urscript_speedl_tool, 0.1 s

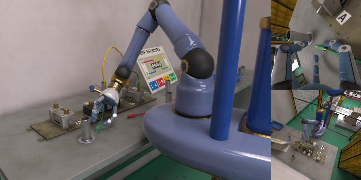R -160 381 845, -40 64 -65, 33 77 55, 52, tips 0 -34 147, 29 17 147, -29 17 147. Base. Camera 428, 0 29 96, 100 1 0

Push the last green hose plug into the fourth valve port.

speedl(in_tool([0.004, 0.021, 0.022, 0.00, -0.27, -0.22]), a=5)
rq_move(170)
set_thumb([0.000, 0.041, 0.000])
set_index([-0.031, -0.023, 0.001])
set_middle([0.032, -0.010, 0.001])
set_base([0.000, 0.000, 0.00])
